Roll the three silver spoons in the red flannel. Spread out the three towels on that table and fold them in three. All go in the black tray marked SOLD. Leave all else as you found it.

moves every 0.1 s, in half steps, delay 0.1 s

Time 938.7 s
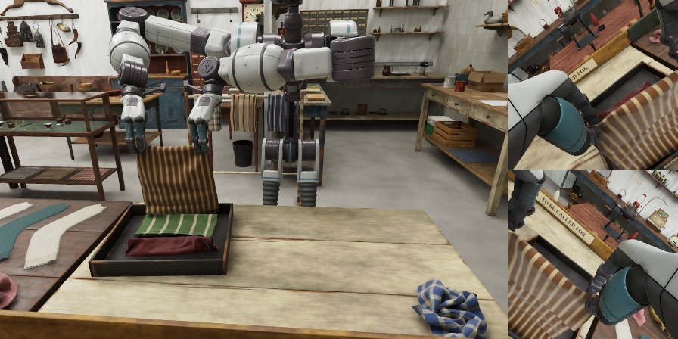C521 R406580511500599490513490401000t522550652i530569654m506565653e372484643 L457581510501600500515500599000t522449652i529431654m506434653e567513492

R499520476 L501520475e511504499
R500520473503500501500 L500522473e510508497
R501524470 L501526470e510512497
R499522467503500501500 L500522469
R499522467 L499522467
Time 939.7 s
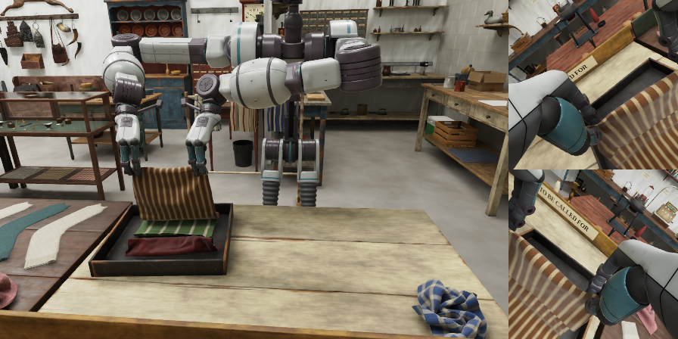C521 R406592495500600494513494401000t522550652i530569654m506565653e366509629 L457594494501600500515500599000t522449652i529431654m506434653e571519491

R499524471503500501500 L501522470
R500522473503500501500 L500522473
R501520475 L500522478
R500520478503500501500 L501520479
R500518482 L500518482
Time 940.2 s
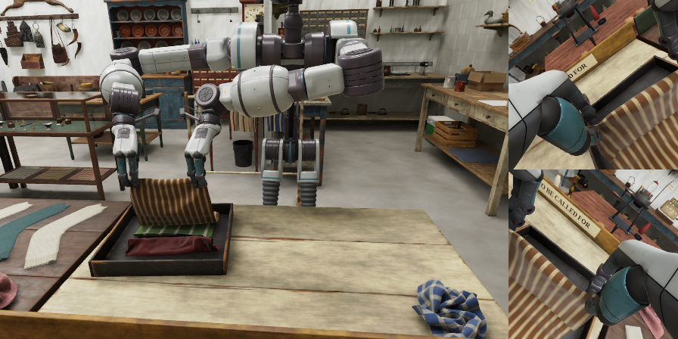C521 R406599487500600497513497401000t522550652i530569654m506565653e366522622 L457600487501600500515500599000t522449652i529431654m506434653e573522491

R500516487 L499516485
R501514488500500500500 L499514489e500502500
R499514489502500499500 L500514491e500502500
R500512491503500501500 L501512493e501504502
R501512493 L501512493e501506502
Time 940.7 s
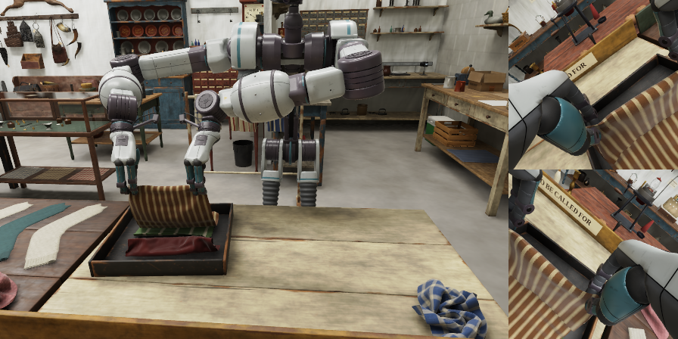C521 R406603484500600499513499401000t522550652i530569654m506565653e367529618 L457604483500600500515500599000t522449652i529431654m506434653e573524491

R499510494 L499508494
R498510496502500499500 L500508496
hold
R502500499
L500500500
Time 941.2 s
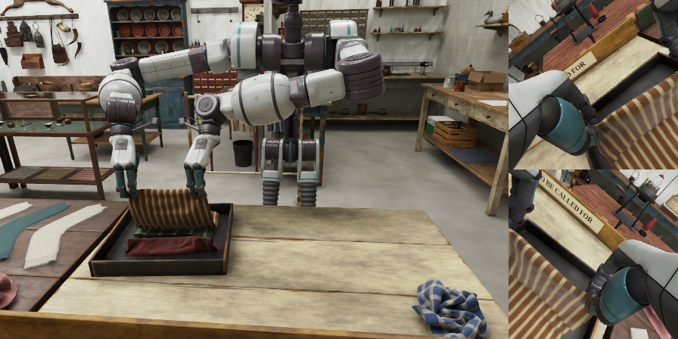C521 R406605483500600500513500401000t522550652i530569654m506565653e367532616 L457606482500600500515500599000t522449652i529431654m506434653e573525492

hold
hold
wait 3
R500506496 L501506497
R501514493 L501512493
R500520491 L502520490
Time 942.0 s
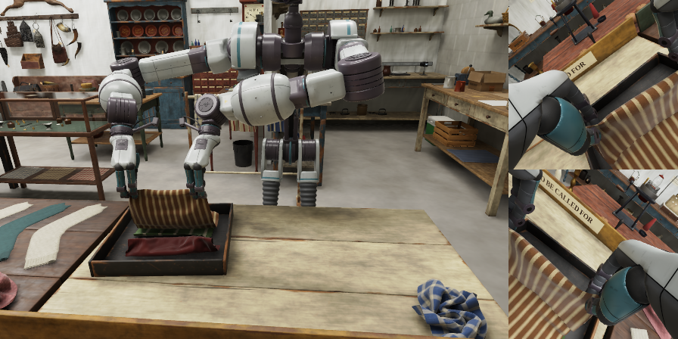C521 R406605482500600500513500401000t522550652i530569654m506565653e368533616 L457606482500600499515500599000t522449652i529431654m506434653e573526492

R499522489 L501520488
R500522491 L500520491
R502520495 L500518496
R502518499498500501500 L499518498
R501518502 L500518500e496506500
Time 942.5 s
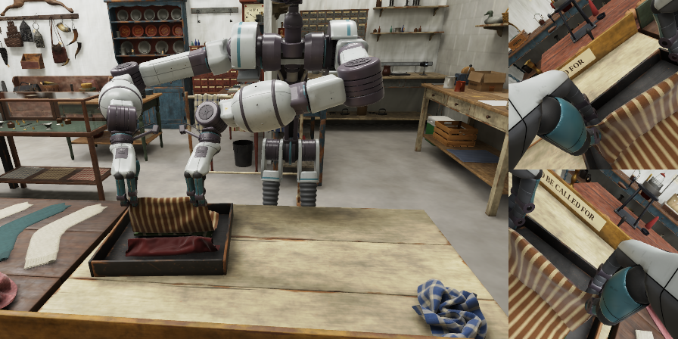C521 R406611480500600500513500401000t522550652i530569654m506565653e369537613 L457612480500600500515500599000t522449652i529431654m506434653e573529492

R499518503497500499500 L502520504e496504500
R498518505496500500500 L501518506498500501500
R499514507 L499514507
R500514509496500500500 L500514509498500501500
R501512511 L500514509497500499500
